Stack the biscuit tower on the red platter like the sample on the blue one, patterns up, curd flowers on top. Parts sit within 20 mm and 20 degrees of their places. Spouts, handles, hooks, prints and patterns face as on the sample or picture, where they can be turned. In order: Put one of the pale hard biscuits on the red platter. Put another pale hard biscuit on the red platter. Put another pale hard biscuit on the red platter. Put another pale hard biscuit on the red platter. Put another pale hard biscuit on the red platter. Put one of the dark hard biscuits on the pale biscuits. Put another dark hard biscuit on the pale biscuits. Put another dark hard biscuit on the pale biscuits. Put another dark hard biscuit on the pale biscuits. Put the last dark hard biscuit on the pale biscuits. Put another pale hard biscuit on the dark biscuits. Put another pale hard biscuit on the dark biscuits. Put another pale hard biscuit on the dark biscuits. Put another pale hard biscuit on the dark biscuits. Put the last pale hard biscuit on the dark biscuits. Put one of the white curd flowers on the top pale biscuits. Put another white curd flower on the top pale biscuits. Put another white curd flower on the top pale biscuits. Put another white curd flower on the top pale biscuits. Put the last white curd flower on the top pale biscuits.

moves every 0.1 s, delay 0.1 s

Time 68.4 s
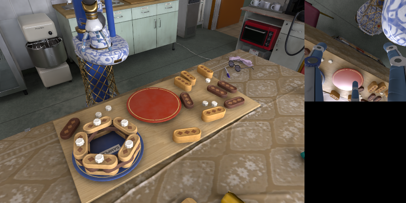C539 R425611515500600500581500558142t500418647i571541647m429541647e407515587

hold
B502501500
B507504500
B514507500
B521511500
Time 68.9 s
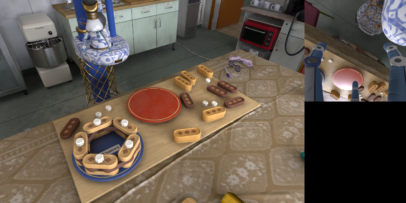C539 R429611513500600500581500558142t500418647i571541647m429541647e410515586

B527514500
B533517500
B538520500
B542522500
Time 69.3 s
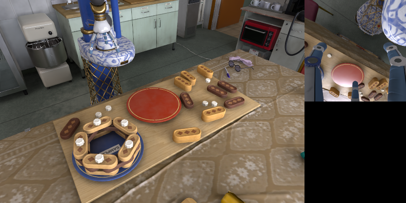C539 R441611507500600500581500558142t500418647i571541647m429541647e423515579

B545524500
B547525500
B549525499
B549525499
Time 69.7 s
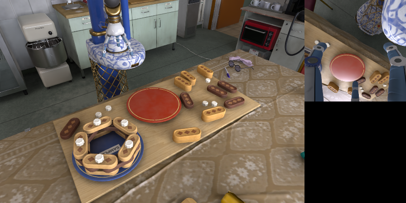C539 R464611496500600500582500558142t500418647i571541647m429541647e443515569

B548525500
B546524500
B543523500
B539521500
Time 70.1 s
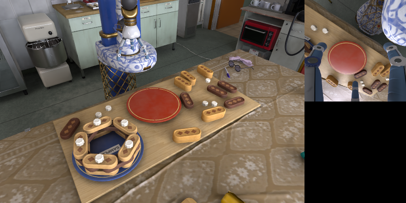C539 R483611486500600500582500558142t500418647i571541647m429541647e462515559

B534518500
B529515500
B523512500
B516508500
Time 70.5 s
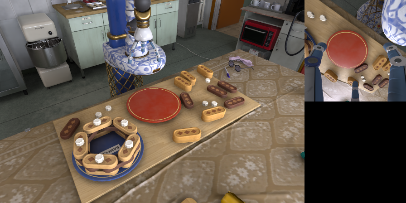C539 R495611480500600500582500558142t500418647i571541647m429541647e475515552

B509504500
hold
hold
hold
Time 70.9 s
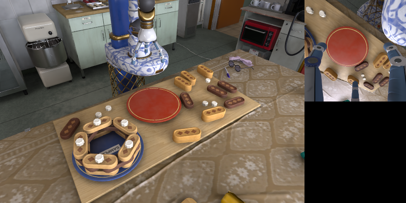C539 R496611479500600500582500558142t500418647i571541647m429541647e477515551

R502500500
R512501498500500501500
R532502496499501502500
R558504497498502503500
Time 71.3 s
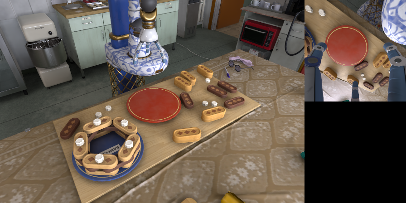C539 R502612479499600499582501557142t500418647i571541647m429541647e480515549

R583507504497502502500
R604512519496502501500
R617517540496502500500
R620522564498502498500
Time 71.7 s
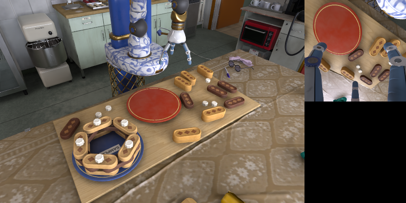C539 R548618490495600494584507554142t500418647i571541647m429541647e495517543

R613525585500503496500
R596526599502503495500
R573524601503502496500
R550520589504502497500
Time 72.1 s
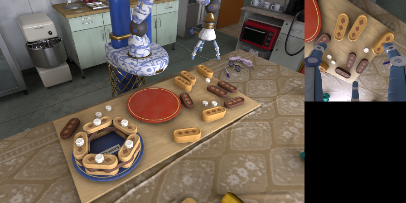C539 R581627525498600496586504551142t500418647i571541647m429541647e515523546

R529514566504502497500
R514507537
R504502513
R501500502
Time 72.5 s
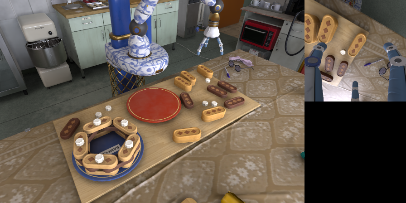C539 R589631544500600499587501550142t500418647i571541647m429541647e520525550

R500500500501500500500
hold
R500501500t500504500i496498500m504498500
R500505500t500510500i492495500m509495500
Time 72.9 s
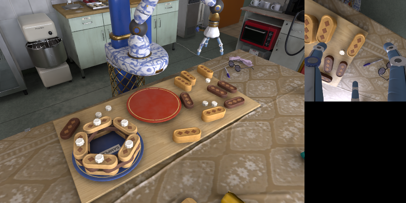C539 R589631544500600500587500550142t500420647i569540647m431540647e520525550

R501509500t500512500i490494500m510494500
R501511501501500500500t500510500i491495500m509495500
R501512501t500507500i491495500m509495500
R501513501t500506500i491495500m509495500
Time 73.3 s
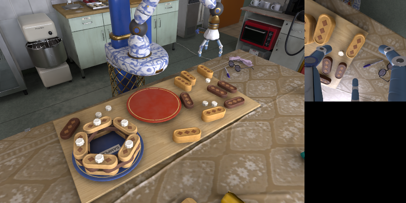C539 R590636545500600501587500550116t500433647i557533647m443533647e523527549

R502514501t500505500i491495500m509495500
R502513502t500506500i491495500m509495500
R501513502t500507500i491495500m509495500
R501513501t500508500i497498500m503498500
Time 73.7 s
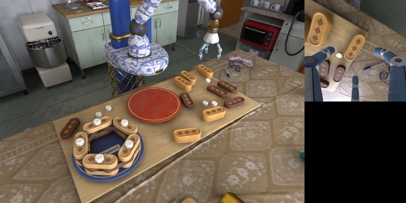C539 R590642545499600501587500550095t500441647i547527647m454527647e526529549

R501513501t500508500i496498500m504498500
R502513501t500505500i500500499m500500499
R502513501t500503500i489494499m511494499
R502513501t500497500i499500500m501500500
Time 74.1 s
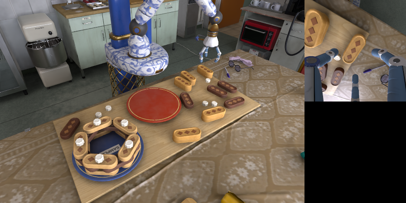C539 R591648546500600501587500550084t500447647i542524646m459524646e530531549

R501513501t500502499i499500500m500499500
R501512501t500503499i503502500m497502500
R501512501t500504500m498501500
R501511501i501500500
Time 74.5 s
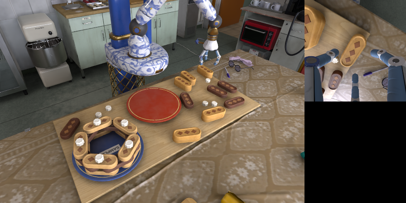C539 R592652546499600501587500550085t500449646i543525647m457525647e533533549

R501509501
hold
hold
hold
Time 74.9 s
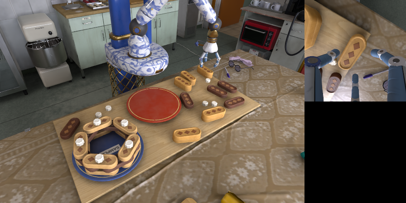C539 R592655546500600501587500550085t500449647i544525647m456525647e534535549

hold
R500505500
R501510499
R501512499e507506503
R501512499
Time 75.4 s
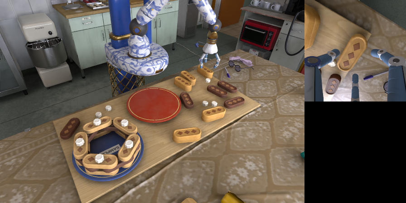C539 R592658546500600501587500550085t500449647i544525647m456525647e536536549

R500514500
R500515499
R500513500
R500509501
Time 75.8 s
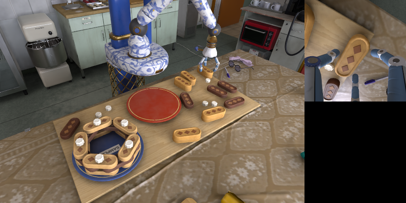C539 R592664546499600501587500550085t500449647i544525647m456525647e539539549

hold
hold
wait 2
R500500499t500503500i498499500m502499500
Rt500508500i493496500m507496500
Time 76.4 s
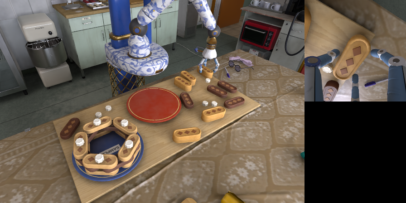C539 R592665546500600501587500550085t500449647i544525647m456525647e540540549

Rt500512500i490494500m510494500
Rt500501500i498499500m501499500
Rt500505499i494497499m506497499
Rt500506498i493495498m507496498
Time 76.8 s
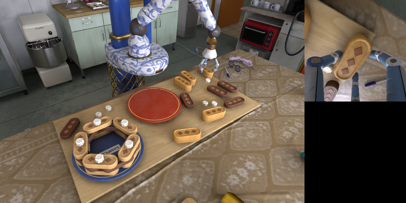C539 R592665546500600501587500550071t500456647i537522646m463522646e540540549

R500498500
R499489500t500507499i493495499m507495499
R498478497500501499500
R490471486500504500500
R482471473500508500500
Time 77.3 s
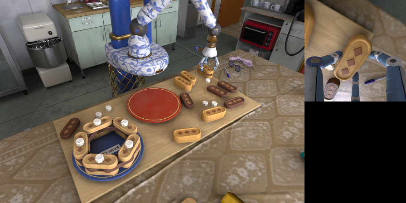C539 R592659545501600501587499549068t500457646i536521646m465521646e535535548

R475479463500510500500
R472488458500511500500
R471495456500512501500
R470499455500513501500
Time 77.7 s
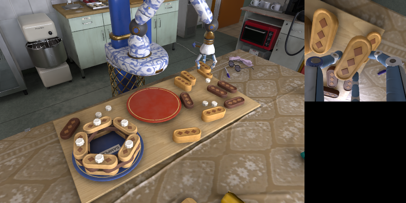C539 R582652529501600501593499536067t500457647i536521646m465521646e526530542

R470500456500512501500
R470500456500512501500
R470500456500512500500
R471500456499512500500
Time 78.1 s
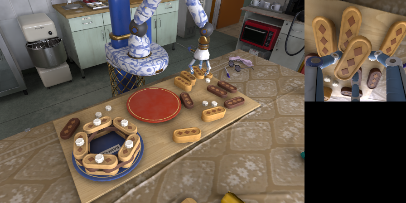C539 R568652508500600501599499516067t500457647i536521646m465521646e521528534

R471499455499512501500
R470500455500512501500
R470500456500512500500
R470500456499512500500e495503484
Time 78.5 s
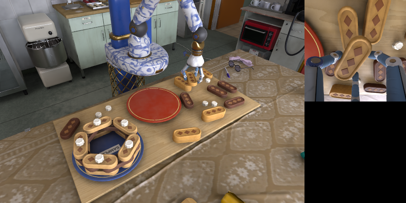C539 R557652491500600501600500501067t500457647i536521646m465521646e517529526

R471499456499512501500e496505484
R471500456500512501500e495507481
R470500455500513500500
R470500456499512500500
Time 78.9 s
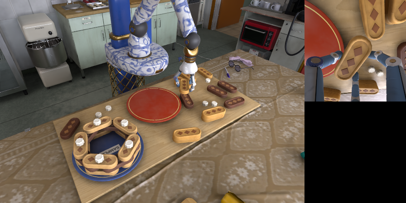C539 R545652472500600501599500483067t500457647i536521646m465521646e514531518

R471503456499512500500
R472506458500511500500
R479512468500509500500
R487516480499506501500
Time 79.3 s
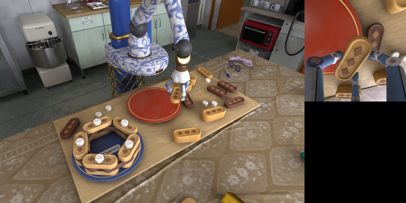C539 R533654454501600502594500467067t500457647i536521646m465521646e512537508

R494512491
hold
hold
hold
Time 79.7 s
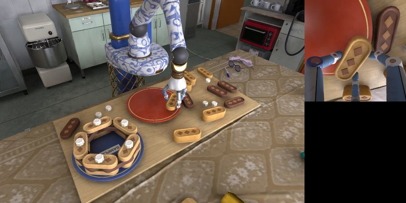C539 R531658451500600501593501463067t500457647i536521646m465521646e513539506

hold
hold
R500508500
R500516500
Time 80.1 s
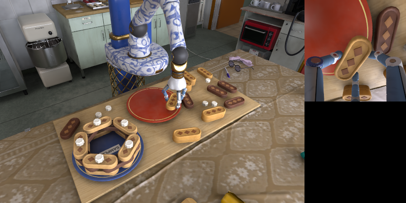C539 R531659451500600500593500463067t500457647i536521646m465521646e513539505

R500517500
R501512500
R500506500
R500502500
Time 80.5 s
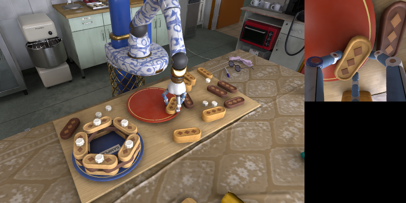C539 R531665450500600501593501463067t500457647i536521646m465521646e514542502

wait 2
Rt500505499i495497499m505497499
Rt500502500i498499500m502499500
Rt500499500i501500500m499500500
Rt500499500i501500500m499501500
Rt500498500i502501500m498501500
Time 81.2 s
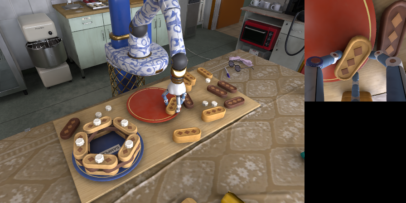C539 R531665451500600501593500463070t500456647i536522646m464522647e514542502

Rt500498500i502501500m498501500
Rt500494500i505503500m494503500
Rt500494500i506503500m493503500
Ri506503500
hold
